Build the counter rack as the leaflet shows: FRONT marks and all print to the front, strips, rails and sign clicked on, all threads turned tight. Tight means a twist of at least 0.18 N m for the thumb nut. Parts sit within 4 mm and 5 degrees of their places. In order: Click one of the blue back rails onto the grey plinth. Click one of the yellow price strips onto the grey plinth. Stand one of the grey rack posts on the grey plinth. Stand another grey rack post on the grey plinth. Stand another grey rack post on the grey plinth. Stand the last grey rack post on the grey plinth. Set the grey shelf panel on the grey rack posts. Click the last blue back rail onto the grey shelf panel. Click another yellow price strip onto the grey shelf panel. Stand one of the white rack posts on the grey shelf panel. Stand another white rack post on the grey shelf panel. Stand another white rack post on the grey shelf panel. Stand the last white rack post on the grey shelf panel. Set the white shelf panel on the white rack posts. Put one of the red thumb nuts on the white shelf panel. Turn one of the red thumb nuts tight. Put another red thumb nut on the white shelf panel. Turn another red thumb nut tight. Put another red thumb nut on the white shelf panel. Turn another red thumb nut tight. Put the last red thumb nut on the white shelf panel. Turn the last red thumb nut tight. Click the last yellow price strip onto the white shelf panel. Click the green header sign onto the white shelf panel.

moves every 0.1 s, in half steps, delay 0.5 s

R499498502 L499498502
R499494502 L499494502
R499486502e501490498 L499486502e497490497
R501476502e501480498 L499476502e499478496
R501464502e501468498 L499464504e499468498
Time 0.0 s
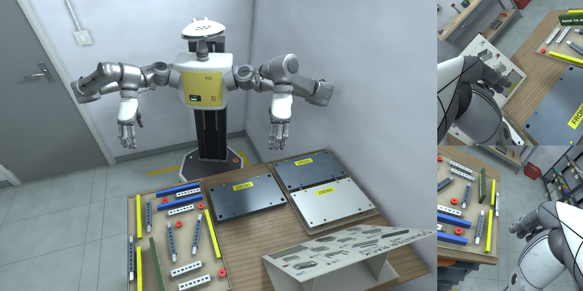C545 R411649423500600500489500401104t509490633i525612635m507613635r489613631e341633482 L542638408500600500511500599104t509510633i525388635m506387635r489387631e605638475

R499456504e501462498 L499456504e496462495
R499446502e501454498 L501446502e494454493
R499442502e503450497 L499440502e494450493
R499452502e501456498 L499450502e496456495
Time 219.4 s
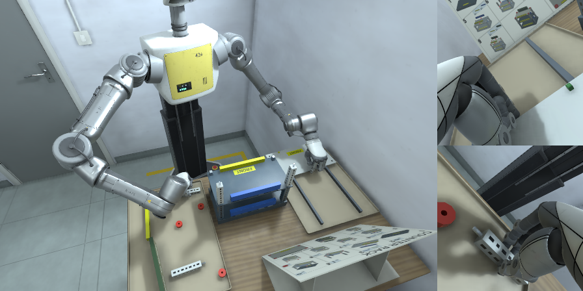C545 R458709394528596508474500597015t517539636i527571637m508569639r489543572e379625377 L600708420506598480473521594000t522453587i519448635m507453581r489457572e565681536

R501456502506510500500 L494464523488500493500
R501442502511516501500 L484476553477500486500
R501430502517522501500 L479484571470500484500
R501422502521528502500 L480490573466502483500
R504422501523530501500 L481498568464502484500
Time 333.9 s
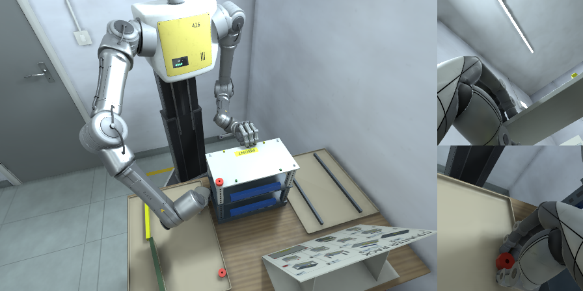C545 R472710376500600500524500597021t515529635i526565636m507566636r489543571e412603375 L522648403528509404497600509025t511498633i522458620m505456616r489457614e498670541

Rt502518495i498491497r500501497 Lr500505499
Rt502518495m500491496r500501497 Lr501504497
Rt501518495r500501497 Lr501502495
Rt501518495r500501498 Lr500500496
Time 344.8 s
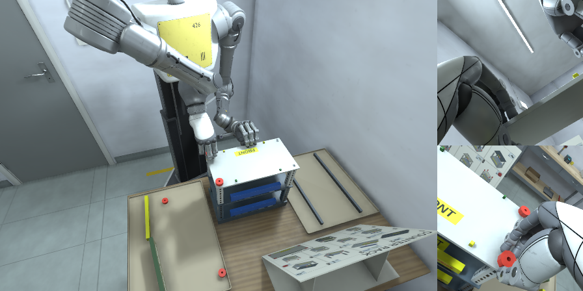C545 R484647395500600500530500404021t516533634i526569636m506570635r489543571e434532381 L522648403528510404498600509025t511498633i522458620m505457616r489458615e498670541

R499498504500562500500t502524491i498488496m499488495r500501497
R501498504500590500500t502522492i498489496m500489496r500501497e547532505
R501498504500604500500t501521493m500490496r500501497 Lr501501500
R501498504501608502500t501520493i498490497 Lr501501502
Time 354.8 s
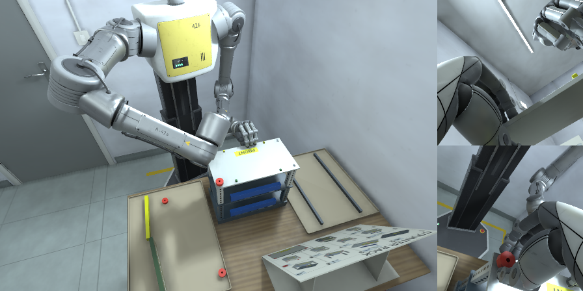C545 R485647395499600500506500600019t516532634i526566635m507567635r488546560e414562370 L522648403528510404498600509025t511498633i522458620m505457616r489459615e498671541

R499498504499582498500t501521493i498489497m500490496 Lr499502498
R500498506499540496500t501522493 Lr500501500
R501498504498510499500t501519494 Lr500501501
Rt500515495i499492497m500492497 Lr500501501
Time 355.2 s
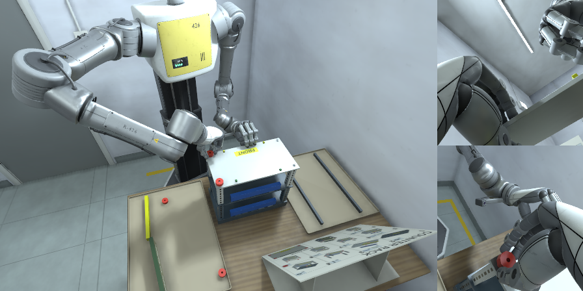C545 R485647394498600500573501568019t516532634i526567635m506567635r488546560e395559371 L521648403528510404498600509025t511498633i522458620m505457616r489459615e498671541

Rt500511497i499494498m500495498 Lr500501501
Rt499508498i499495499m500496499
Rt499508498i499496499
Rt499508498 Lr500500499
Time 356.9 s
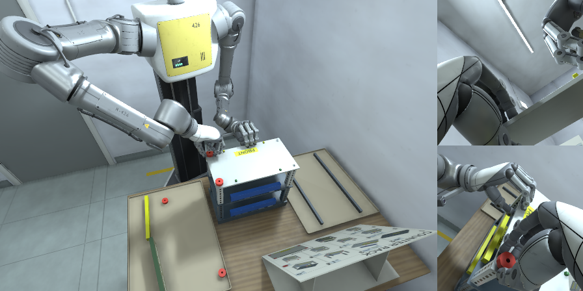C545 R485647395500600500596500528020t515531634i526567635m506568636r489546561e394544374 L522648403528510404497600509025t511498633i522458620m505457616r489458615e498670541

R506496505501386502500t499496500m500506500r501499506e592530487 Lr499499497
R506496507501388502500t500499500
R504496507501388502500r500499506
R502496506499388502500i499500500r500499505 Lr500501502
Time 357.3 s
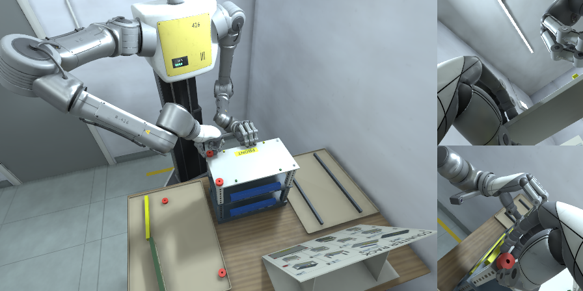C545 R484646395500600500583500556023t515529635i526568635m506569636r488546560e391554372 L521648403528510404498600509025t511498633i522458620m505457616r489459616e498670541

R501498504498388501500r500498504 Lr501502502
R501498504498388501500e603488517 Lr501503502
R499498504497386503500r500500501 Lr501502502
R501498504497388503500r500500501
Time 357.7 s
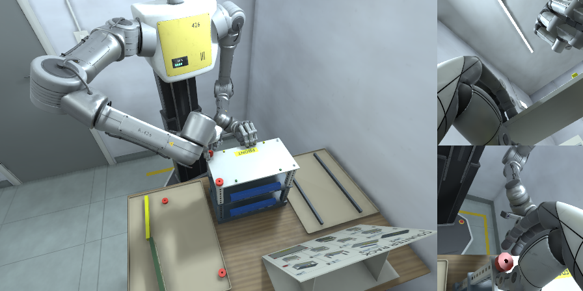C545 R485646395500600500518500598034t514525634i526575635m506575636r489545565e406562370 L522648403528510404497600509025t511498633i522458620m505457616r488458613e498670541

R501498504496388501500 Lr500501499
R499500502496386501500e559466524 Lr500501497
R499500502496386501500 Lr500500496
R499500502496388501500
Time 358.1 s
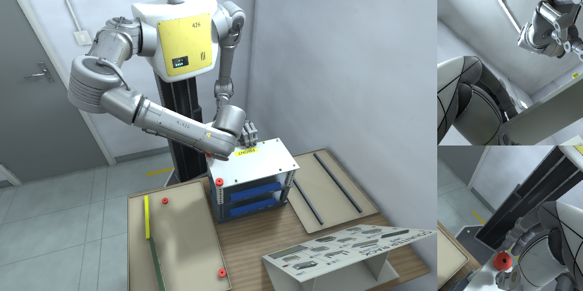C545 R485646395501600501441500581033t515526634i525575635m506576636r489543571e426562372 L522648403528510404497600509025t511498633i522458620m505457616r489459615e498670541

R499500502498388501500e522454518 Lr500500496
R496500501498388501500 Lr500501497
R496500501498386501500 Lr500502499
R499500502498388499500 Lr500502502
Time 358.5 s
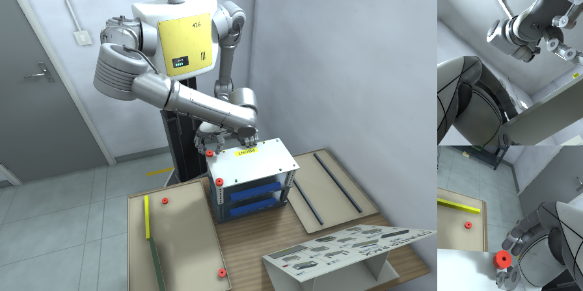C545 R485645395501600501401501512033t515526634i525575635m506576636r489543571e440557376 L522648403528510404497600509025t511498633i522458620m505457616r489459616e498670541

R498500501499388498500 Lr500503502
R496500501500388500500e453456497 Lr500503502
R496500501500396500500 Lr500502502
R499500502499434498500 Lr500501501
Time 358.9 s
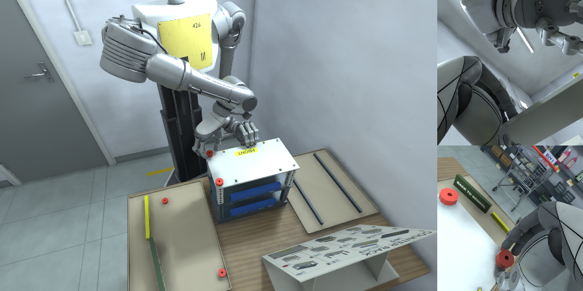C545 R485646395500600500423500436033t515526634i525575635m506576636r489543571e445548379 L522648403528510404497600509025t511498633i522458620m505457616r489458612e498670541

R499500502499476498500 Lr500500498
Lr500499497
R501498502 Lr500497498
Lr500498498
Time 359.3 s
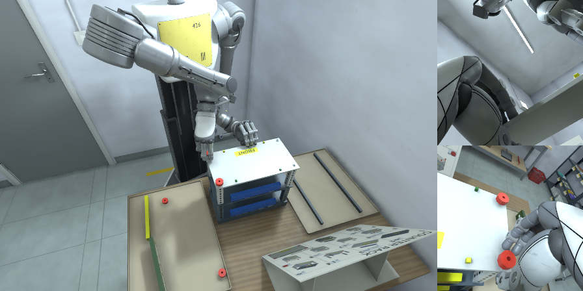C545 R485646395500600500494500400033t515526634i525575635m506576636r489543571e438539379 L522648403528510404497600509025t511498633i522458620m505457616r489459616e498670541

R499498502500500500500 Lr500499498
Rt501503500i500496500m500496500 Lr500501500
R498498501t501505500i500495500m500495500
R498498501i500495500m500495500
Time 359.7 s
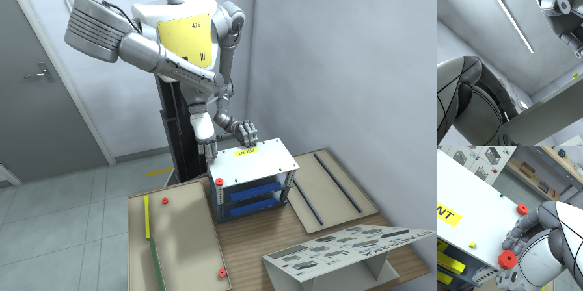C545 R485647395500600500524500403033t515526634i525575635m506576636r489543571e433537379 L522648403528510404498600509025t511498633i522458620m505457616r489459616e498670541

Rt501504500i500495500m500495500 Lr500501501
Rt501503500i500499500
Rt500501499i500498499m500498499
Rt501511497i499494498m500495497r500500498
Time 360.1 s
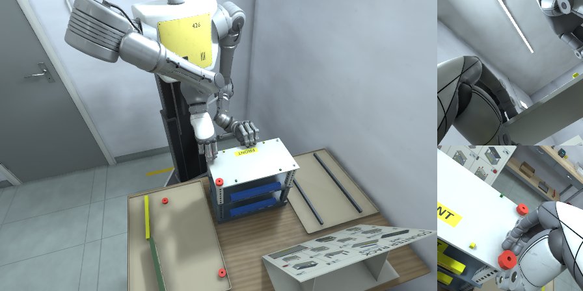C545 R485647395500600500524500403032t515527634i525574636m506575636r489543571e433536379 L522648403528510404497600509025t511498633i522458620m505457616r489457613e498670541

Rt502520493i498489496m500490495r500500497 Lr500501499
Rt502524492i498487496m500488495r500500497
Rt502523492i498487496r500500497 Lr500502498
Rt502524491i498486495m499487495r500500497
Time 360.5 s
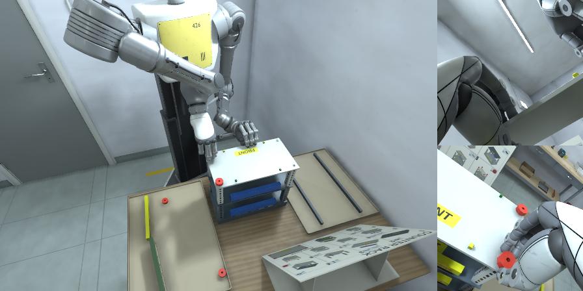C545 R484647395500600500524500403021t516532634i526569635m506569636r489543571e433536379 L522648403528510404497600509025t511498633i522458620m505457616r489458615e498670541

R499498502500502500500t502524491r500500497
R499498502500508500500t502524491r500501497
R499498502500518500500t502524491r500501497
R501498502500542500500t502523491m501489495r500501497
R501498504500574500500t501522492i498487496r500501497e545526505
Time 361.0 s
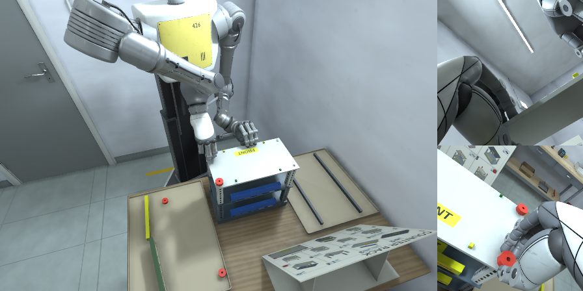C545 R484647395500600500524500403017t516535633i526568635m507568635r489543567e433536379 L522648403528510404497600509025t511498633i522458620m505457616r489459615e498670541

R501498504500596500500t501521492i498488496m500490496
R501498504500604500500t501520493r500501498 Lr500501500
R501498504501606502500t501519493m500491496r500502499
R499498504501606502500t501518494i498489497
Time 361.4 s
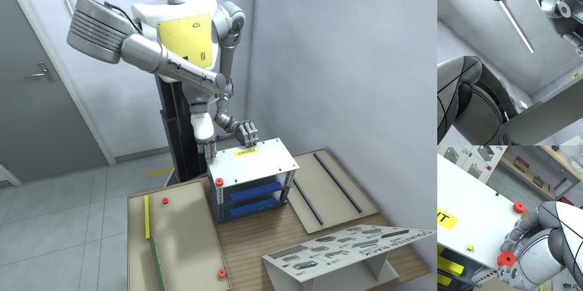C545 R484647395500600500514500401017t516535633i526568635m506567635r489544563e434537379 L522648403528510404497600509025t511498633i522458620m505457616r489459614e498670541

R499498504500604500500t500518494e509538495
R501498502500602500500t500518494
R501498502500602500500t500517495m499491497
R499498502500604500500t500516495i498490497m499492497 Lr500501499
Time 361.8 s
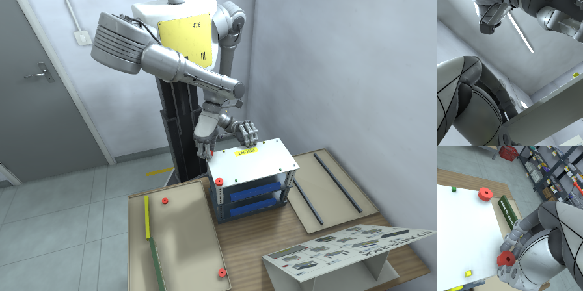C545 R485647395501600500448501415017t516534633i526568635m506568635r489546561e442544379 L522648403528510404497600509025t511498633i522458620m505457616r489459615e498670541

R499498502500604500500t500515495 Lr501501498
R499498502502604499500t500515495i498491497m500493497
R499498502501602498500t500514495
R498498501499602498500t500514495e434520480 Lr500502498
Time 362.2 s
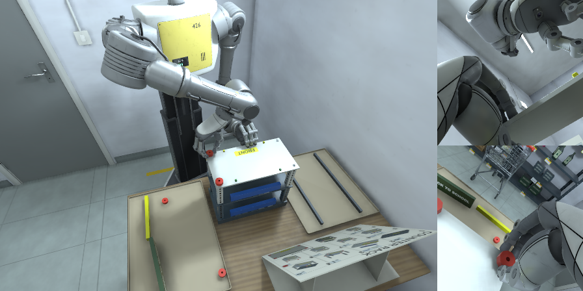C545 R485647395500600499403500474017t516534633i526568635m507568635r489547560e444552378 L522648403528510405497600509025t511498633i522458620m505457616r489459615e497671541

R499498502500604500500t500516495 Lr500503498
R501498502500604500500t501520494i498489497m500492497 Lr500504498
R500498500499604498500t501522492i497488496m500490496
R498498501501604498500t501523492i497487496m500489496e402500492 Lr500503499
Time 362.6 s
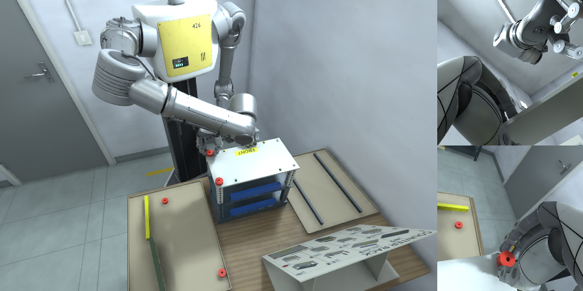C545 R485647395499600500412500548018t516534633i526568635m506568635r489547560e437560374 L522648403528510404497600509025t511498633i522458620m505457616r489458615e497670541

R499498502501604498500t501521493m499490496
R499498502499604498500t501520493i498488496
R499498502499604498500t501519494i498489497m500492497 Lr500502499
R499498504499604498500t500516495i498491497m500493498 Lr500501499
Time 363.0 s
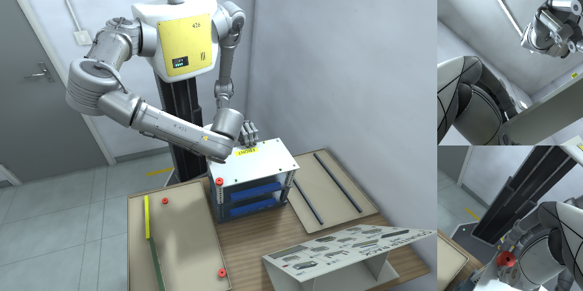C545 R485647395499600499469500595017t516534633i526567635m507567635r489547560e422564371 L522648403528510404498600509025t511498633i522458620m505457616r489459614e498670541

R499500504499602498500t500515496m500494498 Lr500500498
R499500504499602498500t500513496i498492497m500495498
R499498504499580498500t500512497i499493498 Lr500500498
R502498506499540498500t500511497m500496498
